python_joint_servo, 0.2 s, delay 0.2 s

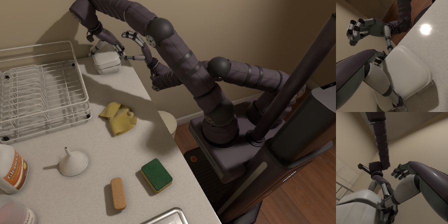R joints -69 91 -37 71 20 -92 31, 574 410 1007, 45 88 14, 5 -18 98, 96, tips 21 -8 143, 21 103 141, 4 103 140, -12 103 136, -28 106 121. L joints 17 36 -10 52 15 89 -124, 608 494 954, 20 18 -96, 7 98 20, 114, tips 13 34 132, 22 -113 139, 4 -112 139, -12 -109 136, -28 -108 119. Torso joints 429. Camera -298 639 1570, 56 -34 -75, -43 -90 9
right.servo_j([-1.205, 1.594, -0.639, 1.235, 0.357, -1.602, 0.534])
right.gripper.move(0.096)
right.move_thumb(0.021, -0.008, 0.143)
right.move_index(0.021, 0.103, 0.141)
right.move_middle(0.004, 0.103, 0.140)
right.move_ring(-0.012, 0.103, 0.136)
right.move_little(-0.028, 0.106, 0.121)
left.servo_j([0.290, 0.631, -0.170, 0.904, 0.255, 1.547, -2.165])
left.gripper.move(0.114)
left.move_thumb(0.013, 0.034, 0.132)
left.move_index(0.022, -0.113, 0.139)
left.move_middle(0.004, -0.112, 0.139)
left.move_ring(-0.012, -0.109, 0.136)
left.move_little(-0.028, -0.108, 0.119)
torso.move(0.429)

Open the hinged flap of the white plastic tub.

right.servo_j([-1.196, 1.602, -0.631, 1.212, 0.361, -1.606, 0.530])
right.move_thumb(0.019, -0.009, 0.142)
right.move_ring(-0.013, 0.103, 0.136)
left.servo_j([0.280, 0.622, -0.173, 0.926, 0.255, 1.530, -2.159])
left.move_thumb(0.018, 0.038, 0.128)
left.move_index(0.022, -0.121, 0.133)
left.move_middle(0.004, -0.121, 0.133)
left.move_ring(-0.012, -0.123, 0.128)
left.move_little(-0.030, -0.123, 0.109)
